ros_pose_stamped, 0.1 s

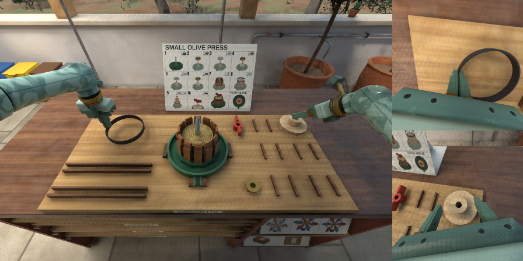R 624 -422 115, 60 25 -77, 38 -92 0, 75. L 598 352 78, 1 0 -100, -14 -99 -1, 2. Base. Head 0 48. Camera 138 0 553, 67 0 -74, 0 -100 0
right_pose: {position: {x: 0.6244, y: -0.4220, z: 0.1146}, orientation: {x: -0.921, y: -0.183, z: -0.336, w: 0.066}}
right_gripper: {position: 0.0750}
left_pose: {position: {x: 0.5981, y: 0.3517, z: 0.0779}, orientation: {x: -0.998, y: 0.068, z: -0.006, w: 0.003}}
left_gripper: {position: 0.0023}
base: {forward: 0.0000, left: 0.0000, turn_left: 0.000}
head: {pan: -0.001, tilt: 0.837}

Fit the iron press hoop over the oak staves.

right_pose: {position: {x: 0.6242, y: -0.4223, z: 0.1145}, orientation: {x: -0.921, y: -0.183, z: -0.336, w: 0.066}}
left_pose: {position: {x: 0.5867, y: 0.3078, z: 0.1173}, orientation: {x: -0.996, y: 0.086, z: -0.001, w: -0.002}}
left_gripper: {position: 0.0000}
